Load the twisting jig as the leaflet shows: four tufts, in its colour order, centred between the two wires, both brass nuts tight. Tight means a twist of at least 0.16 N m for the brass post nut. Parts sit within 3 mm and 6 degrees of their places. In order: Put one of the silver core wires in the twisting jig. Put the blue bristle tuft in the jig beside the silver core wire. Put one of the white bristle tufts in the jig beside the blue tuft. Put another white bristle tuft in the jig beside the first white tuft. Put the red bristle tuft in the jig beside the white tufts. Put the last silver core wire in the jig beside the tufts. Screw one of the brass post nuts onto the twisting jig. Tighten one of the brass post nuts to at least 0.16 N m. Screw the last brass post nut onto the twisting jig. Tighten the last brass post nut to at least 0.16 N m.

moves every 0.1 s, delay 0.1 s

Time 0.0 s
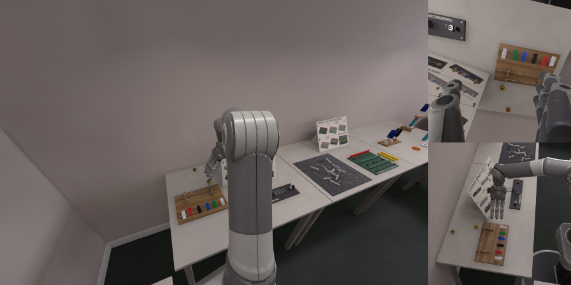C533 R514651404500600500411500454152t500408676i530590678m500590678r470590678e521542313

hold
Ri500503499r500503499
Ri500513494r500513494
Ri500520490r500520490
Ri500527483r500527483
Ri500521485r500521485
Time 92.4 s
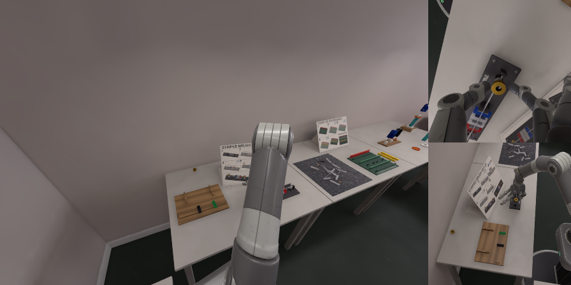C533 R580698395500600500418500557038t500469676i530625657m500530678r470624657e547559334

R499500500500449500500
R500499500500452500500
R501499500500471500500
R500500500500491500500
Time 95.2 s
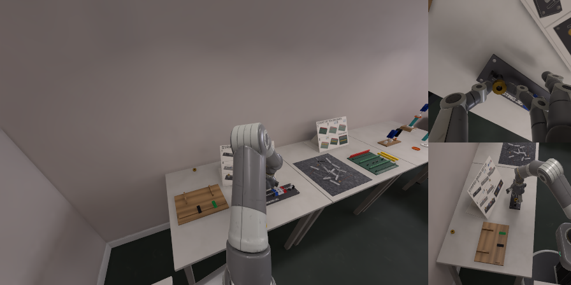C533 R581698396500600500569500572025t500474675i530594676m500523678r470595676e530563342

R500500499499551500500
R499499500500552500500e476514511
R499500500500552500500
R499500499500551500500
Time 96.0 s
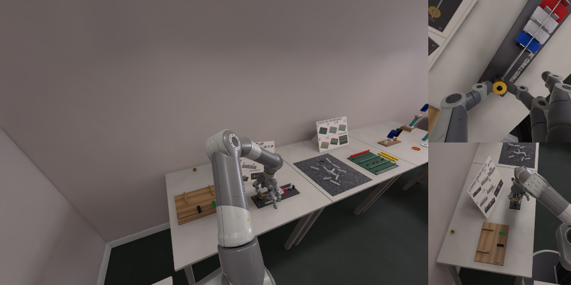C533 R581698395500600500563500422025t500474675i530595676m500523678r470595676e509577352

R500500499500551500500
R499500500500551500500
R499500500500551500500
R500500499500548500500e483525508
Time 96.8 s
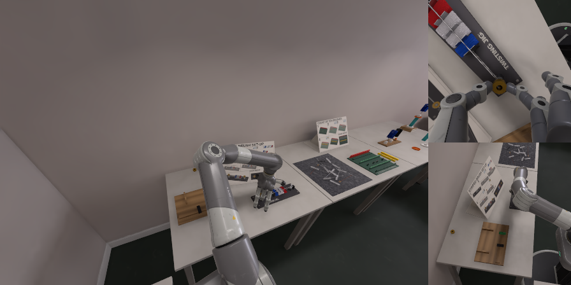C533 R580698396500600500462500407024t500474675i530595676m500522677r470595676e498591356

Rt500508497m500488496
R501499499500499500500t500503499m500496499
R500499499500498500500t500499500m500501500
R500500499500497500500t500498500m500502500
R501500499500493500500t500497500m500503500
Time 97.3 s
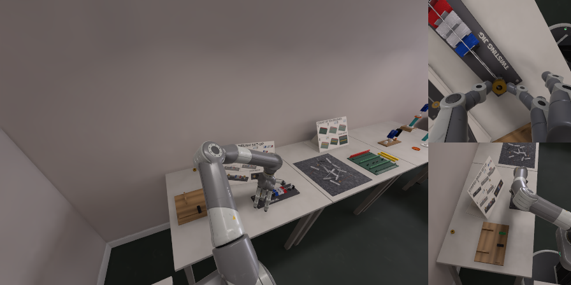C533 R580698395500600500464500407027t500473676i530595676m500523677r470595676e498591356

R501500499500475500500t500497500m500504500
R500500500500457500500t500497500m500503500
R500499500500450500500t500499500i500502499m500502500r500502499
R500499500500448500500t500499500i500515492m500502500r500515492
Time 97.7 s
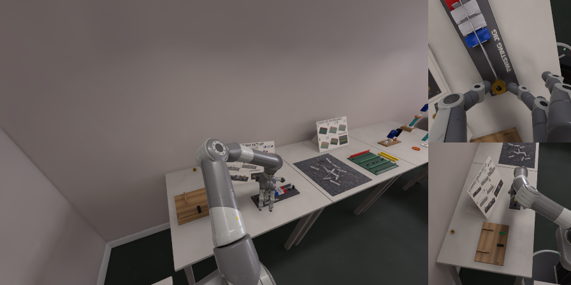C533 R580698395500600500510500401034t500469676i530595676m500527678r470595676e504583354

R500499500500448500500i500520489r500517491
R500499500500449500500t500499500i500520488m500502500r500516490
R500500500500449500500i500514490r500514490
R500500501500449500500i500510492r500512491
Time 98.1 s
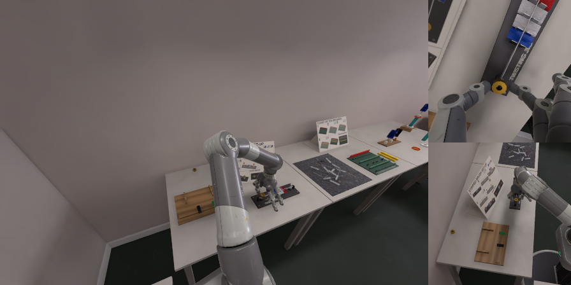C533 R581698395500600500579500438037t500469676i530616664m500529678r470613666e513573350

R500499501500449500500r500509493
R500499500500449500500i500504497r500504496e519487491
R500500500500449500500i500502498r500502498
R500500500500449500500
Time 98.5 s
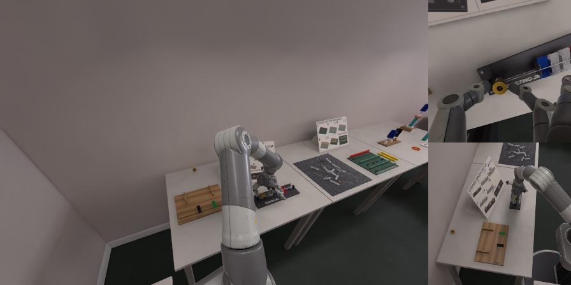C533 R581698396500600500599500513038t500468676i530625657m500530678r470623658e522567346

R500499500500449500500i500501499
R500499500500449500500i500504496
R500500500500449500500
R500500500499449500500
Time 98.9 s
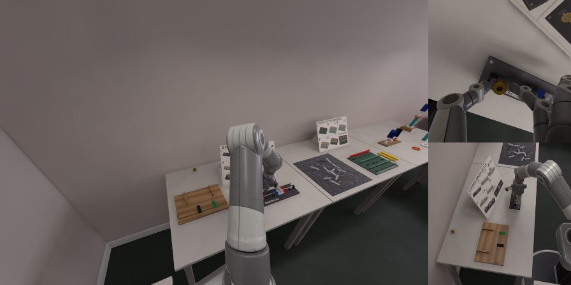C533 R580698396500600500559499580038t500468676i530622659m500530678r470624657e531562341

R500500500500449500500
R500500500500449500500
R500499499500449500500
R499499500500449500500
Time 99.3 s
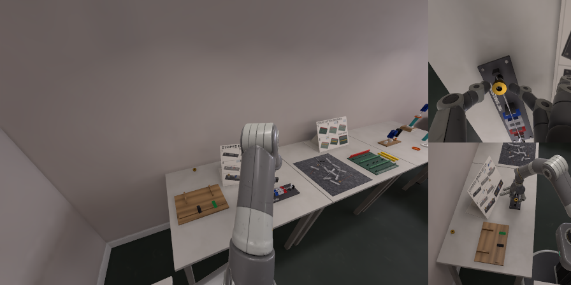C533 R580698396500600500484500599038t500468676i530622659m500530678r470624657e540560337

R499500500499449500500
R500500500499450500500e515499495
R500500500500449500500
R500500499500449500500
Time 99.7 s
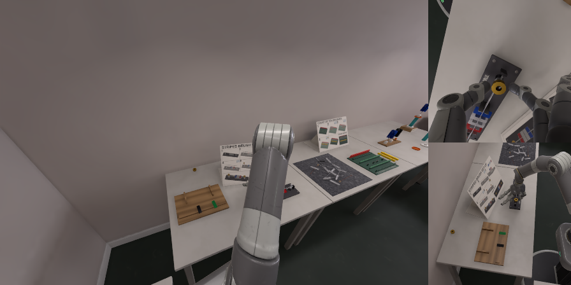C533 R580698396500600500418501557038t500468676i530622659m500530678r470624657e547559334

R500500499500449500500
R500500500500453501500
R500500500500472501500
R500500500500491500500
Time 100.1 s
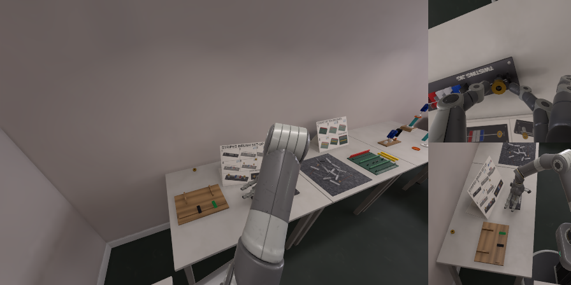C533 R580698395500600500401500488038t500468676i530622659m500530678r470624657e554559331

hold
hold
Rt500504500i500503498m500497500
Rt500505500m500496500
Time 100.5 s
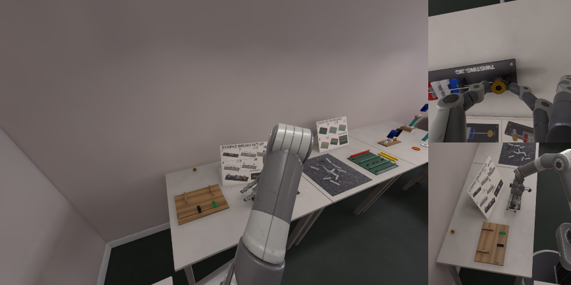C533 R580698395500600500401500485038t500468676i530622659m500530678r470624657e554559331

R500500500500501500500
Rt500505500m500496500
R500500500500501500500t500499500m500496500
R500500500500501500500t500499500m500496500
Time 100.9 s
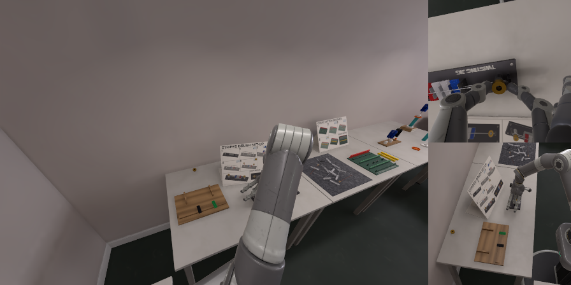C533 R580698396500600500401500486028t500473676i530624657m500525678r470624657e554559331

R500500500500502500500t500502499i500499501m500499499
R500499500500507500500t500508498i500495504m500492497r500495504
R500499500500525500500t500512497i500493506m500486495r500493506
R500500500500543500500t500512497i500492506m500485495r500492506
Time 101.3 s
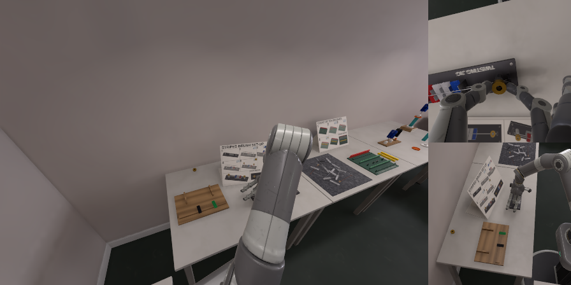C533 R580698395500600500400500492026t500474675i530623658m500523677r470623658e554559331

R499500500500550500500i500492506m500485495r500492506
R499499500500551500500i500492506r500492506e479501509
R499499500500551500500i500492505r500492505
R499500500500551500500i500492505m500485495r500492505
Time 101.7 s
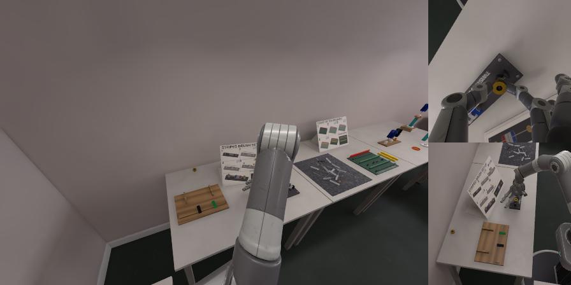C533 R580698396500600500426500567023t500475676i530612667m500522677r470612667e544559336

R500500500500551500500t500511496i500492505r500492505
R500500500500551500500i500492505r500492505
R500500500500551500500i500492504r500492505
R500499500500552500500i500493504r500493503
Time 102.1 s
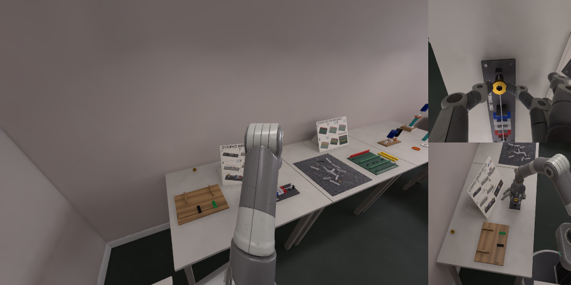C533 R580698396500600500487500599023t500475676i530603672m500522677r470603672e539560338

R500499500500551500500i500494503r500496502
R499500500500551500500
R500499500500551500500r500498501
R500499500500551500500e477510510
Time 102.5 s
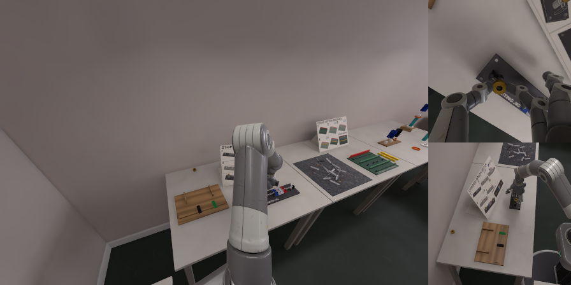C533 R581698396500600500569500572023t500475675i530595676m500522677r470597676e528564343

R500500500500551500500
R500499500500551500500
R500499499500551500500
R500500499500551500500
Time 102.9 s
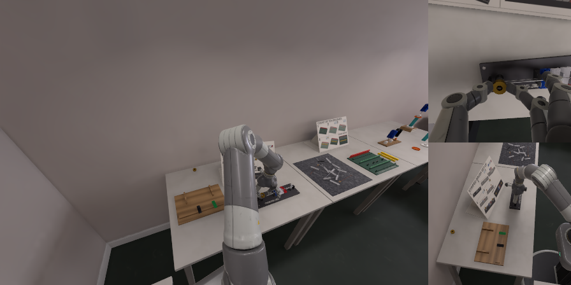C533 R581698395500600500600500501023t500475675i530595676m500522677r470595676e518569347

R500499500500551500500
R500499500500551500500
R499499499500551500500
R499499499500551500500
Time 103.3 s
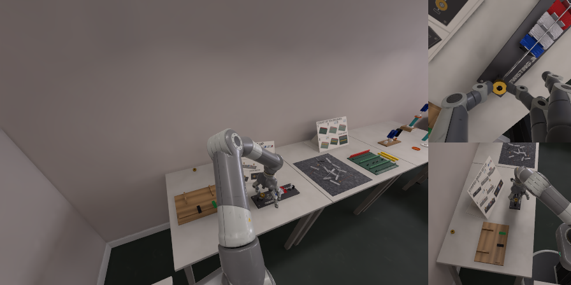C533 R581698395500600500577500436023t500475675i530595676m500522677r470595676e511575350

R500500500500551500500
R499499499500551500500e479526510
R499499499500551500500
R499499500500548500500
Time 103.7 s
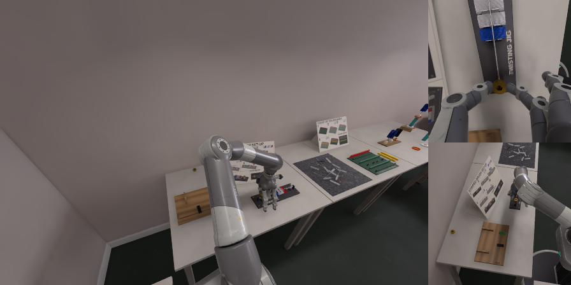C533 R580698395500600500499500400023t500475675i530595676m500522677r470595676e500588355

R499499500500529500500
R500499499500509500500
hold
hold
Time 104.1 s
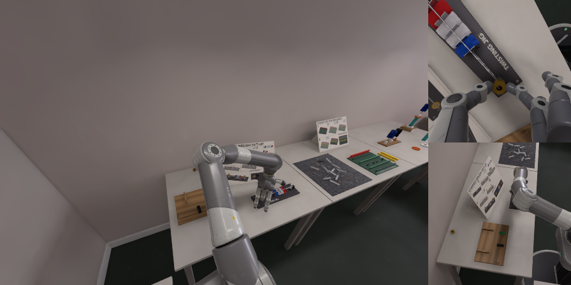C533 R580699395500600500463500407023t500475675i530595676m500522677r470595676e498591356

Rt500506498m500492497
R499499500500498500500t500501500m500500501
R499499500500497500500t500499500m500502500
R500499500500493500500t500497500m500503500
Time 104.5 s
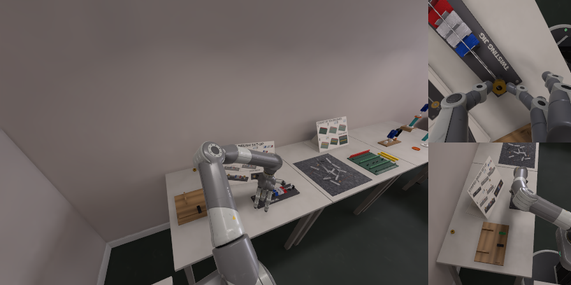C533 R580698395500600500465500406026t500474676i530595676m500523678r470595676e498591356

R500500499500475500500t500496499m500503499
R500500499500456500500t500495500i500508496m500504500r500508496
R501499499500448500500i500517491m500504500r500517491
R501499500500446500500i500517490r500522486
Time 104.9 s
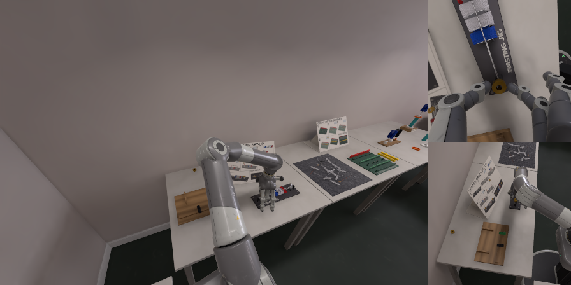C533 R580698395500600500522500402035t500469676i530603672m500527677r470603672e503583354

R500500500500446500500i500516489r500518487
R500500500500447500500i500513490m500501501r500512491
R500499500500447500500i500510492r500507494
R500499501500447500500i500506495r500504497
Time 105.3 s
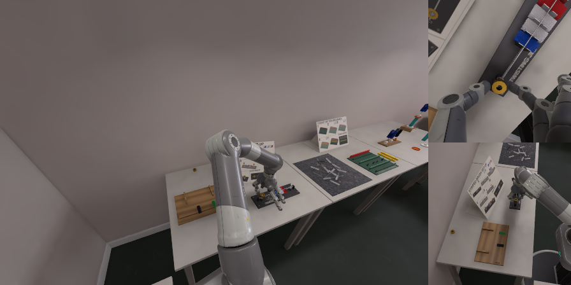C533 R581698395500600500587500451038t500469676i530621660m500529678r470622659e513573350

R500500501500447500500i500503497r500502498
R500500500500447500500i500502498
R500499500500447500500
R500499500500447500500r500501499
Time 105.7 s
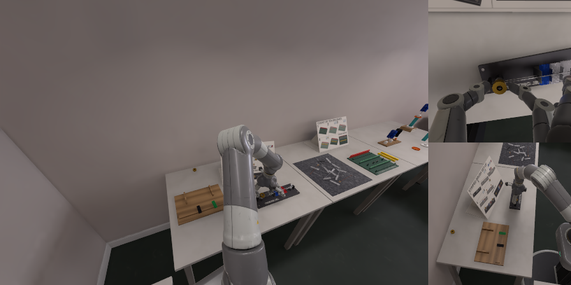C533 R581698396500600500598500521038t500468676i530624657m500529678r470624658e521568346

R500500500500447500500
R500500500500447500500e518493492
R500499500500448500500
R499500500500448500500
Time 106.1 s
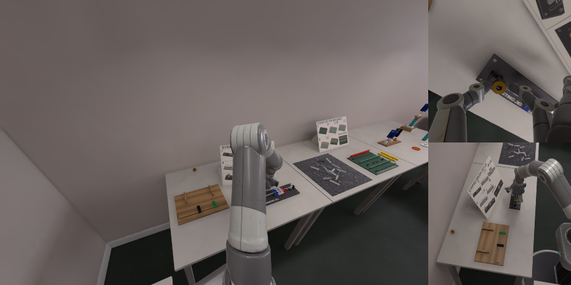C533 R580698396500600500542500591038t500468676i530624657m500529678r470625657e532562341

R500500500500447500500
R500500499499447500500
R500499500500447500500
R499499500500447500500
